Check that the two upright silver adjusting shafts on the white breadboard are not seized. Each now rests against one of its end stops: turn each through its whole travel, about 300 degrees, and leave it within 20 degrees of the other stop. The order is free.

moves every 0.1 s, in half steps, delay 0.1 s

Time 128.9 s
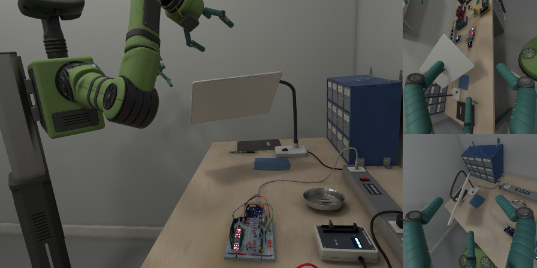C514 R513482456561547564575492434102e466517389 L459515549538552423409534478102e389535602

hold
R502508496495496497500
R505520493483492493500
R511548482464482484500
R519576470442472477497
R525604459427460472500
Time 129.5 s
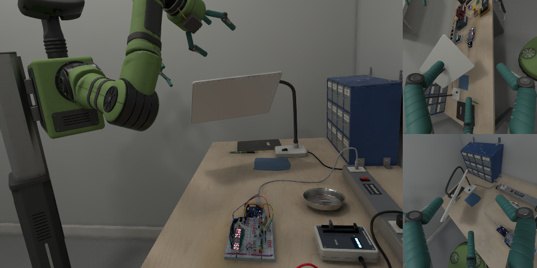C514 R515488453560553560579475444099e466520389 L459515549538552423409534477102e389535602

R527620452420454470485
R529628448420448470500
R527632446422444473472e472558501
R526634445426442477500e461552495
R526636445429442480464
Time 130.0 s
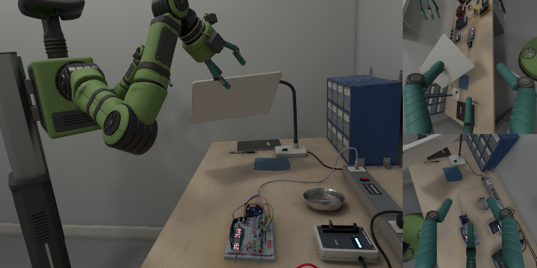C514 R521516442553572545580440502061e461533390 L459515549538552423409534477102e389535602

R527636444433440482500
R527636444437440484469
R527636444442438482500
R526636445447436483489
R524636446448434487500
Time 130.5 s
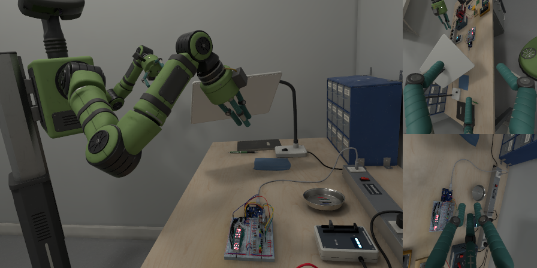C514 R527546430546583532557445561016e452542389 L459515549538552423409534477102e389535602

R524634446449432494500
R523628450449430505500
R521618455448430520500
R518602463450434531500
R513584470457442536500
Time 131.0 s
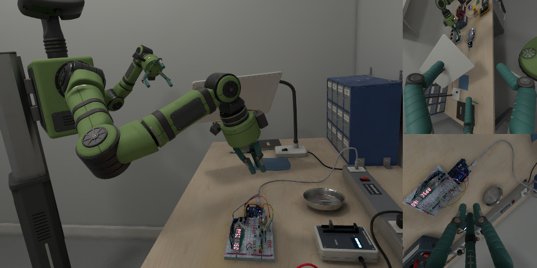C514 R532573420526595517517478596016e453536387 L459515549538552423409534477102e389535602

R510562475465452533500
R505546482473460527500e564422515
R505532485480468520500
R502526487488472513500
R502520490492478509500
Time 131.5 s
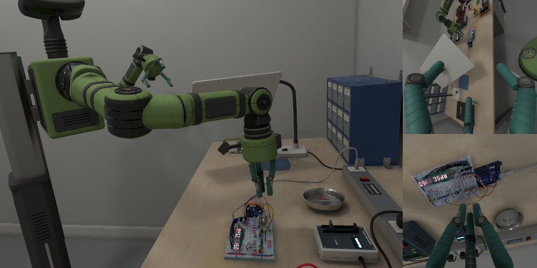C514 R533583416503600502489499599016e467520390 L459515549538552423409534477102e389535602

R502518496495480507500
R501512499498486504500
hold
hold
R500500500
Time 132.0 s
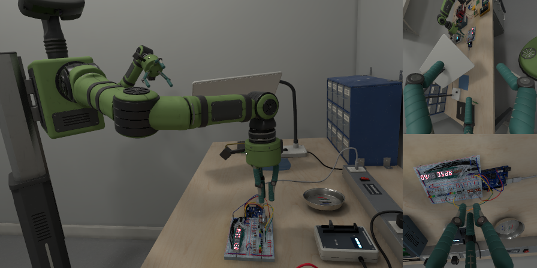C514 R534586415500600500479500598016e468522391 L459515549538552423409534477102e389535602

hold
R500500500500500500494
R500506503
R495518507
R495530510
R494540508
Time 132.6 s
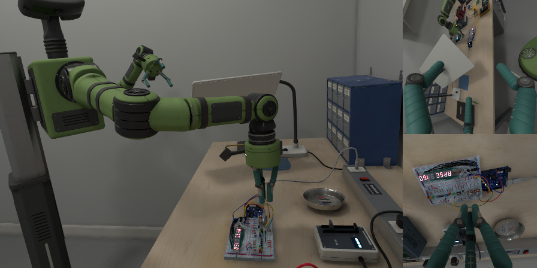C514 R533588416500600500479500598010e468524392 L459515549538552423409534477102e389535602

R495544507
R496542504
R499534501499500499500
R499526499
R499516499
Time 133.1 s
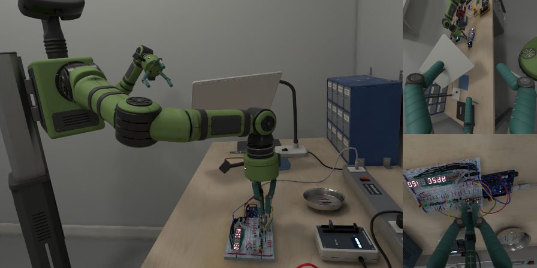C514 R532596416500600500479500598010e468528393 L459515549538552423409534477102e389535602

hold
hold
R500502500500500500490
hold
hold
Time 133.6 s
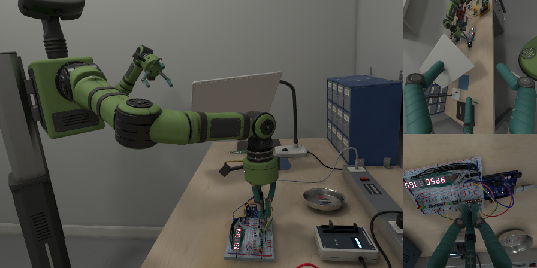C514 R532598416500600500479500598005e467528393 L459515549538552423409534477102e389535602

hold
hold
hold
R500500500500522500500
R500500500500546500500
R500500500500580500500
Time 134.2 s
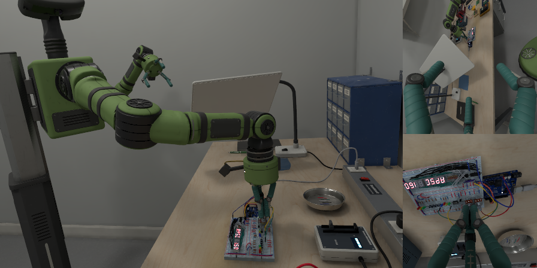C514 R532598416500600500485500599004e467528393 L459515549538552423409534477102e389535602

R500500500500606500500e498514504
R500500500500622500500
R500500500500628500500
R500500500500630500500e497518505
R501500501501630499500
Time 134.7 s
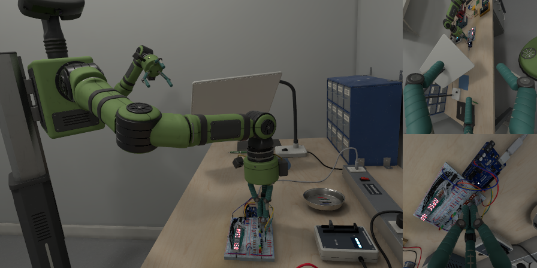C514 R532598416500600499562501579004e467531394 L459515549538552423409534478102e389535602

R500500500501630499500
R500500500501630499500e494522505
R500500500500630500500
R501500501500632500500
R500500500499630499500e495524510
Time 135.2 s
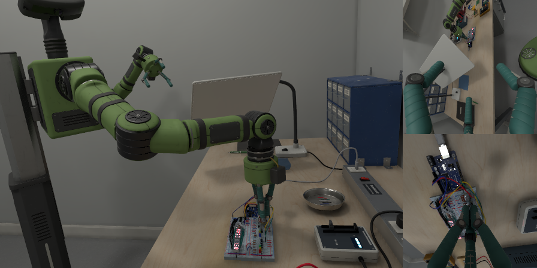C514 R532598416499600500600500493004e466536395 L459515549538552423409534477102e389535602

R500500500500630497500
R500500500500630497500
R500500500501630499500e494528514
R500500500501630499500
R500500500501630499500
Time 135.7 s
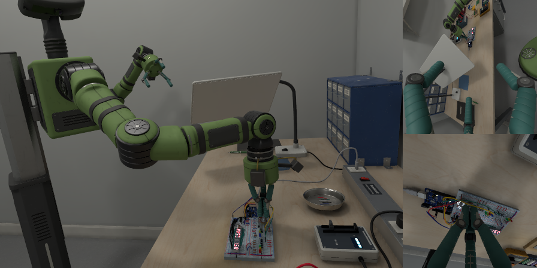C514 R532598416500600500550500413004e465542398 L459515549538552423409534478102e389535602

R500500500500630500500e497532521
R500500500500630500500
R500500503500630500500
R500500503501630499500e498518513
R500500503501630499500
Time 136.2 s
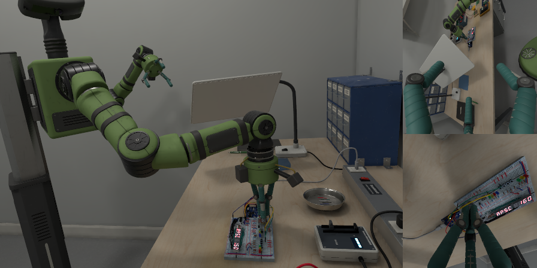C514 R532598416500600499457499410004e464548402 L459515549538552423409534477102e389535602

R500500500501630499500e500504503
R500500500500630500500e500498500
R500500500500630500500e499498499
R500500500501630499500e500496497
R500500500501630499500e500502500
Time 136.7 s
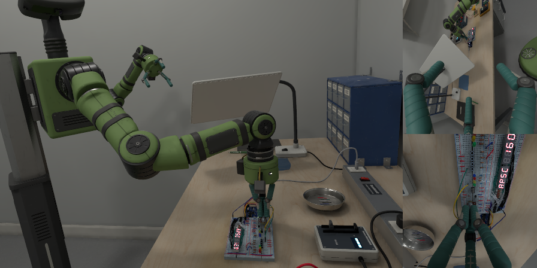C514 R532598417500600499401500485004e464548403 L459515549538552423409534477102e389535602

R500500500501630499500e499500499
R500500500500628500500
R500500500500610500500
R500500500501586499500
R500500500501552499500
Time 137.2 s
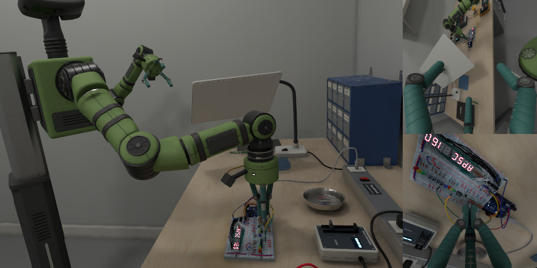C514 R532598416500600499428500569004e464550404 L459515549538552423409534478102e389535602

hold
hold
hold
hold
R500500500500500500510
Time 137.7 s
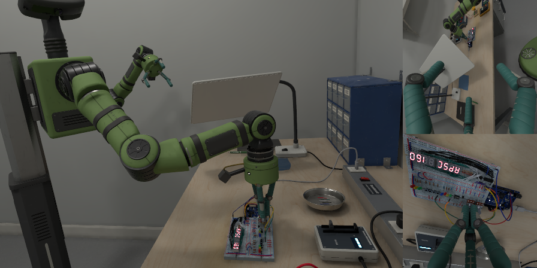C514 R532598416500600500440500580004e464551405 L459515549538552423409534477102e389535602

R500500500500500500503
R500496500
R500490500
R500480500
R503470500
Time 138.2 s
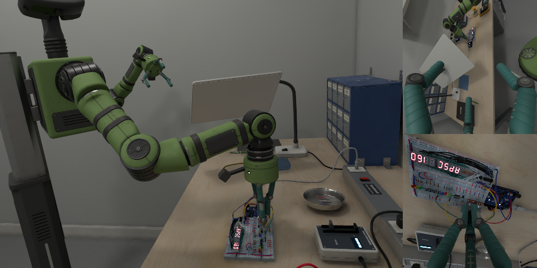C514 R532596416500600500440500580008e464550405 L459515549538552423409534477102e389535602

R503460503500490500500
R503454503500470500500
R504454507500444500508e511460477
R506460510500416500500e513440464
R506470513500398500500e515432463
